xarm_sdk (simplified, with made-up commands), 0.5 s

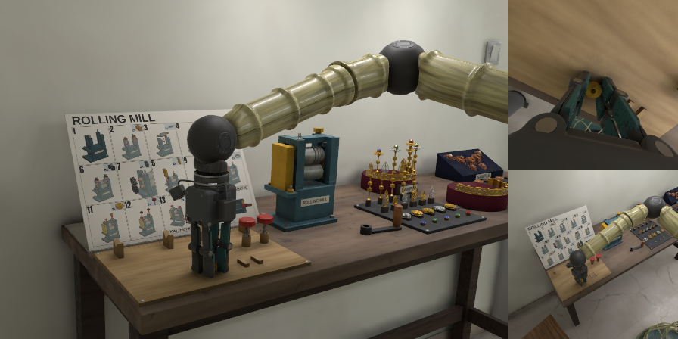R 787 -70 19, 0 0 -100, -33 -95 0, 23. Base. Camera 369 740 400, 37 -90 -22, -92 -39 4
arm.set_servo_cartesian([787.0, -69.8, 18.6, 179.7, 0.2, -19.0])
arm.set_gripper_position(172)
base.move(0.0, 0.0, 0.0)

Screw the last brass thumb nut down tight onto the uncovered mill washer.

arm.set_servo_cartesian([786.3, -70.4, 32.2, 179.7, 0.2, -19.0])
arm.set_gripper_position(1)
